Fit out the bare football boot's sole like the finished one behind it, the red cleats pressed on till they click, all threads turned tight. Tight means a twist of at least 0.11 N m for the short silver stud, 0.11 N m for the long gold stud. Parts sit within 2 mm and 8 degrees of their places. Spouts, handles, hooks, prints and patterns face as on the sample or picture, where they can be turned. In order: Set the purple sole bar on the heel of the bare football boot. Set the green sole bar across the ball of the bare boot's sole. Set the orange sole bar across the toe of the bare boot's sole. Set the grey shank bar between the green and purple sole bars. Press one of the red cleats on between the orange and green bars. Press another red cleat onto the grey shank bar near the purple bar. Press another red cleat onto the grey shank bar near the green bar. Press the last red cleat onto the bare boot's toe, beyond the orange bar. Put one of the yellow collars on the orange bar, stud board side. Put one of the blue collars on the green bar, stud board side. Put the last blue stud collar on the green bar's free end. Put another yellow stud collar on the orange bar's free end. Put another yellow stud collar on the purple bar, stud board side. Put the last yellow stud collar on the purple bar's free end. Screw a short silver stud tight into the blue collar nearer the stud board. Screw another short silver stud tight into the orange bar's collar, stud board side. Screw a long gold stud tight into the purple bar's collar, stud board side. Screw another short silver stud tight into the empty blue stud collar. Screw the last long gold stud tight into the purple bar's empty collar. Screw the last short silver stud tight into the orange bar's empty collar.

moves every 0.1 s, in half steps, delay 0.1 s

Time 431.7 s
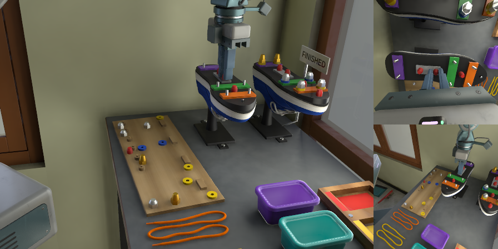C527 R523574462501600500543500410013e459481411

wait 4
R500498500
hold
hold
hold
R499498501500500500510
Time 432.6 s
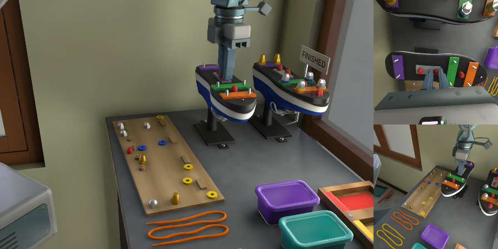C527 R523574462501600500544500410012e459481411

R499500501500500500508
hold
hold
R501500499
hold
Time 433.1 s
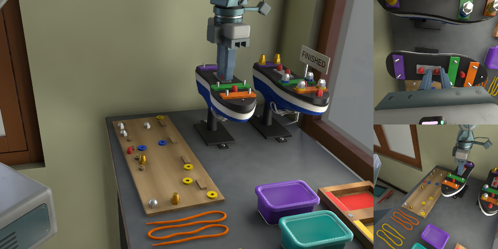C527 R523574462501600500544500410020e459481411

R501500499
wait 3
R500490500
R497478500
R489472497500496500500
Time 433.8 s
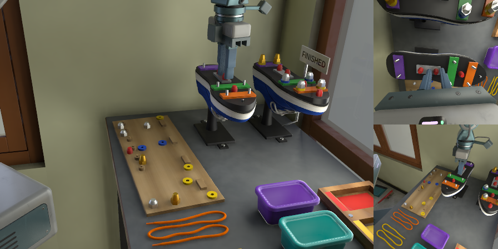C527 R523573462501600500544500410020e459480411

R478474493500492500500
R457488485500486500500
R433508477500482500500
R415524471499478501500
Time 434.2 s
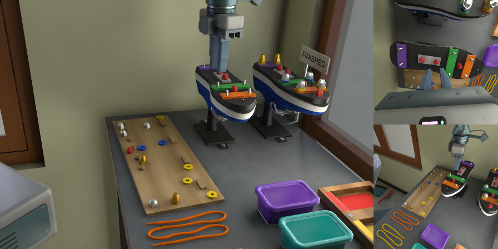C527 R516569460501600500550500414020e455475408

R407536468499474501500
R404546468499472501500
R407550468500472500500
R408554469500472500500
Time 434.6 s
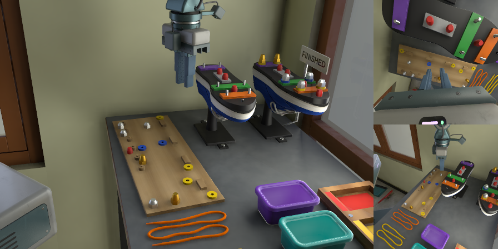C527 R497577452500600500566500425020e446467403

R411560470499474501500
R417564470499474501500
R422566473500474500500
R435564478500476500500
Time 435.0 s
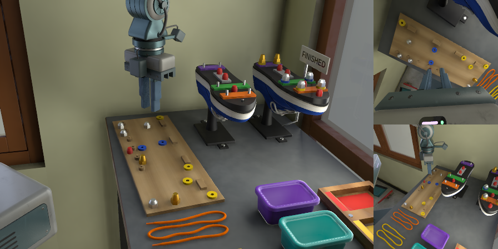C527 R478590446500600500580499440020e442464402

R450562483499480501500
R467556490499484501500
R478546493500488500500
R488532495501490501500
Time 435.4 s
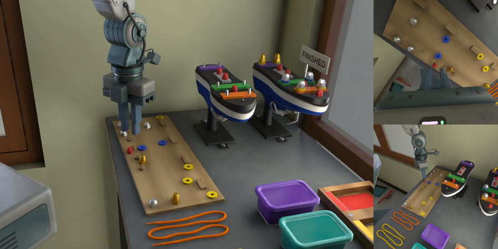C527 R468603442500600499587499451020e442467406

R496520498
R501510499500498500500
hold
hold
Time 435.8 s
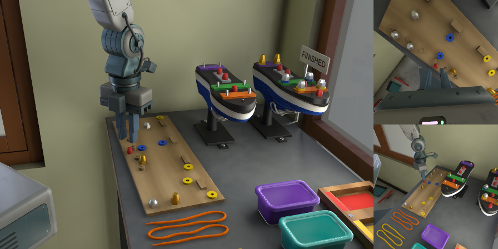C527 R467607442500600500589500455020e444469408

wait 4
R501498501
hold
R500498500
hold
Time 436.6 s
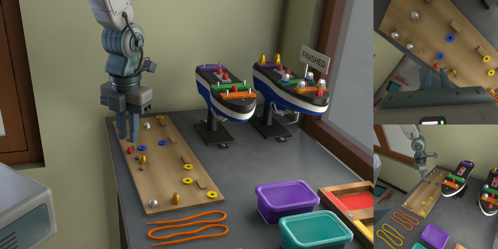C527 R467607442500600500589500455020e444469408

hold
R500508500
R500516500
R500522500
R501526499
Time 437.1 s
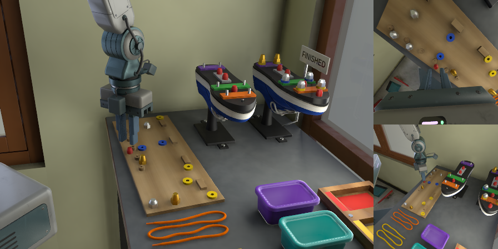C527 R467609442500600500589500455020e445470409

R501526499
R500526500
R501518501
R500512500
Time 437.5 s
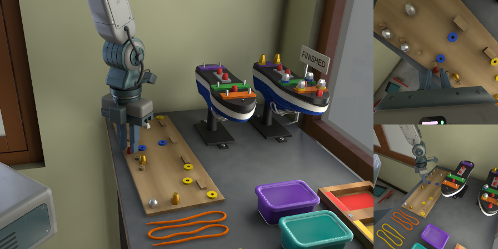C527 R467614442500600500589500455020e447474412

hold
hold
R500500500500500500480
hold
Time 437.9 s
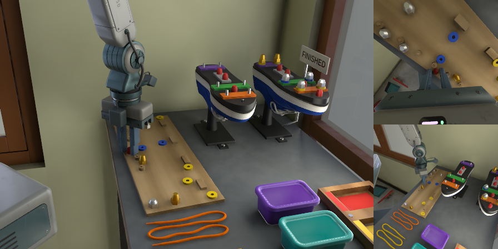C527 R467615442500600500589500455019e448475413

hold
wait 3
R500490500
R500480500
R503462497500498500500
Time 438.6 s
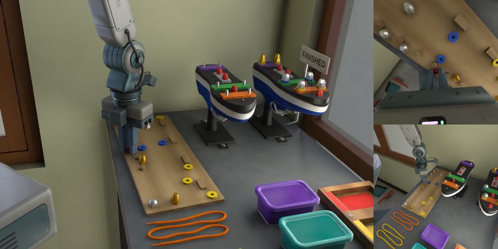C527 R467615442500600500589500455013e448475413

R509448498500496500500
R526432496500492500500
R543422491500488500500
R559422488500486500500
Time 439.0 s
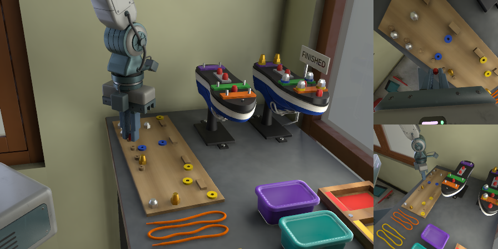C527 R470604441500600500591500458013e445468406

R567426485500486500500
R575432484500486500500
R579434483500486500500
R582440483500486500500
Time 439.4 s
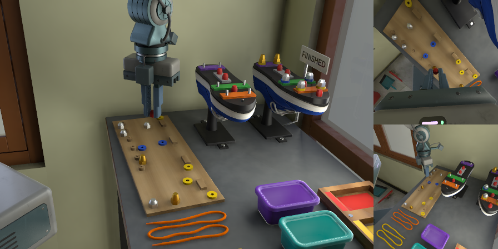C527 R484588439500600500595500468013e446462395

R584444483499484499500
R587448484499484499500
R589450482500486500500
R589456482500488500500
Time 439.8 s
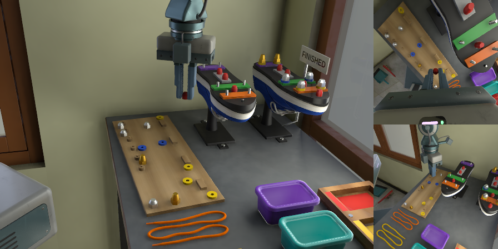C527 R502575436500600500598500479013e451462389

R586462482499488499500
R577472484499488499500
R569480487500490500500
R554494489500492500500
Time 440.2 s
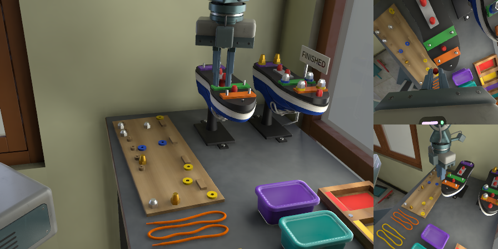C527 R521567432500600500599500488013e458465387

R540504494500494500500
R521512497
R507512499500498500500
R500508500
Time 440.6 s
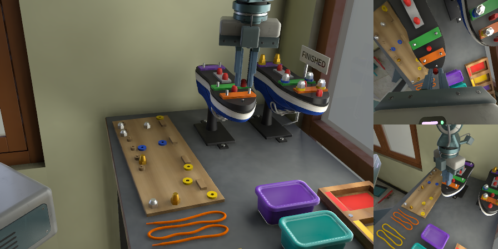C527 R530567431499600500600501492013e464469387

hold
hold
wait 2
R500502500
R500508500
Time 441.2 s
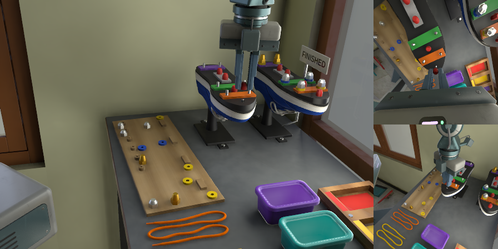C527 R530568431500600500600500493013e464469387

R500512500
R500512500
R500510500
R500510500
